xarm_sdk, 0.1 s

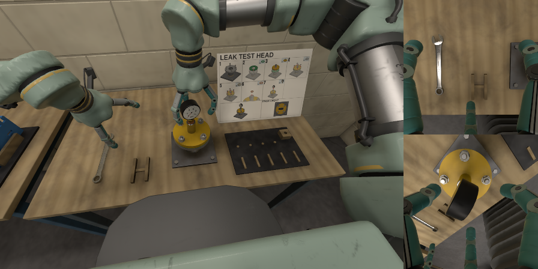R 462 -32 1055, 1 0 -100, -97 -26 -1, 96, tips 0 -57 147, 49 28 147, -48 28 147. L 478 216 1030, 48 0 -88, 43 -87 23, 142, tips 0 82 147, 71 -41 147, -71 -41 147. Base. Head -8 52. Camera 101 -9 1387, 61 -9 -79, -14 -99 0
right.set_servo_cartesian([462.5, -31.6, 1055.1, -179.5, 0.1, -75.0])
right.set_gripper_position(575)
right.move_thumb(0.0, -56.5, 146.7)
right.move_index(48.5, 27.8, 146.7)
right.move_middle(-48.3, 28.0, 146.8)
left.set_servo_cartesian([478.0, 215.6, 1029.6, 165.1, -24.5, 32.7])
left.set_gripper_position(850)
left.move_thumb(0.0, 81.8, 146.8)
left.move_index(70.6, -41.0, 146.6)
left.move_middle(-71.1, -40.9, 146.7)
base.move(0.0, 0.0, 0.0)
head.move(-8.2, 51.6)

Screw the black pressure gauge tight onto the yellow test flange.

right.set_servo_cartesian([459.4, -40.0, 1054.9, -179.5, 0.1, -74.9])
right.set_gripper_position(580)
right.move_thumb(0.0, -56.1, 146.9)
right.move_index(48.8, 27.5, 146.8)
right.move_middle(-48.2, 27.8, 146.8)
left.set_servo_cartesian([478.0, 215.6, 1029.7, 165.0, -24.4, 32.7])
left.set_gripper_position(848)
left.move_thumb(0.0, 81.6, 147.3)
left.move_index(70.5, -40.9, 146.6)
left.move_middle(-70.4, -41.2, 146.4)
